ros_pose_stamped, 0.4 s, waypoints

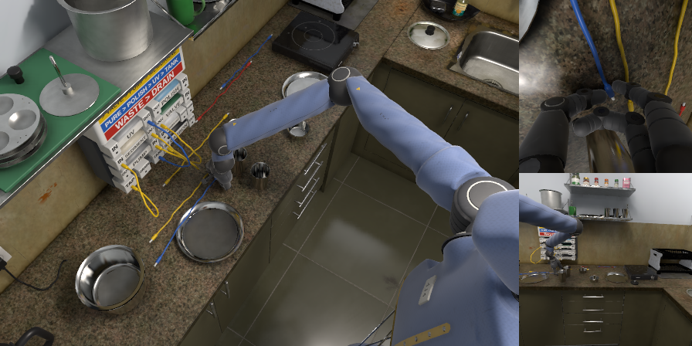R 858 -505 15, 25 -30 -92, 77 -52 37, 0, tips 0 -9 167, 15 20 178, -15 -25 119. Base. Camera 414 370 1502, 17 -53 -83, -95 -30 0
pose: {position: {x: 0.8581, y: -0.5049, z: 0.0155}, orientation: {x: 0.871, y: 0.449, z: 0.043, w: 0.192}}
gripper: {position: 0.0000}
thumb: {thumb_x: 0.0000, thumb_y: -0.0089, thumb_z: 0.1666}
index: {index_x: 0.0152, index_y: 0.0202, index_z: 0.1780}
middle: {middle_x: -0.0152, middle_y: -0.0254, middle_z: 0.1186}
base: {forward: 0.0000, left: 0.0000, turn_left: 0.000}

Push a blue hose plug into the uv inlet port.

pose: {position: {x: 0.8573, y: -0.5048, z: 0.0142}, orientation: {x: 0.871, y: 0.450, z: 0.041, w: 0.192}}
thumb: {thumb_x: 0.0000, thumb_y: -0.0076, thumb_z: 0.1666}
index: {index_x: 0.0152, index_y: -0.0054, index_z: 0.1684}
middle: {middle_x: -0.0152, middle_y: -0.0254, middle_z: 0.1182}
base: {forward: 0.0001, left: 0.0001, turn_left: 0.000}
